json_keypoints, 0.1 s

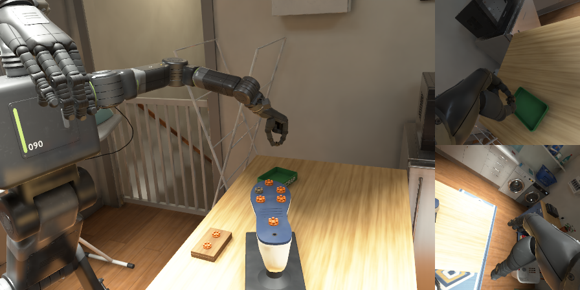R 440 -152 1359, 0 0 -100, 100 0 0, 96, tips 15 -12 123, 21 106 124, 4 106 125, -13 107 122, -28 104 102. L 319 659 1012, -1 0 -100, -50 -87 1, 9, tips 16 -30 124, 16 -63 126, 7 -45 63, -10 -42 56, -22 -42 51. Base. Camera 949 -421 1480, -60 72 -35, 78 62 -6
{"right": {"points": [440.1, -151.4, 1478.9, 382.4, -151.6, 1358.8, 498.4, -151.7, 1359.0], "thumb": [15.0, -12.1, 123.1], "index": [21.1, 105.7, 124.2], "middle": [4.0, 106.3, 125.3], "ring": [-12.5, 106.7, 121.6], "little": [-28.1, 104.4, 102.2]}, "left": {"points": [319.8, 659.5, 1131.6, 312.1, 646.7, 1011.7, 326.3, 671.5, 1011.5], "thumb": [15.9, -30.4, 124.0], "index": [15.5, -62.9, 125.6], "middle": [6.8, -45.1, 62.8], "ring": [-9.8, -42.4, 56.3], "little": [-21.9, -41.9, 51.0]}, "base": [0.0, 0.0, 0.000]}

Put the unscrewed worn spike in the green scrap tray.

{"right": {"points": [440.5, -151.1, 1478.9, 382.6, -151.3, 1358.8, 498.6, -151.4, 1359.0], "thumb": [14.9, -12.0, 123.1]}, "left": {"points": [303.1, 687.0, 1082.1, 298.0, 679.0, 962.1, 308.8, 695.8, 962.2], "thumb": [16.5, -42.4, 120.8], "index": [17.2, -50.8, 122.3], "middle": [6.8, -44.8, 63.3], "ring": [-9.8, -42.4, 56.5], "little": [-21.3, -41.1, 51.7]}}
